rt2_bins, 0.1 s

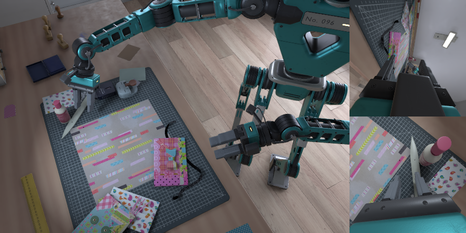R 392 -721 44, 43 -3 -90, 2 -100 4, 38. L 468 -233 114, 41 -86 -29, 9 -28 96, 66. Camera 921 -220 868, -56 -18 -81, -29 96 -1

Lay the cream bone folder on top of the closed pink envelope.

0 129 121 124 128 128 128 151 128 128 128 128 128 128 76
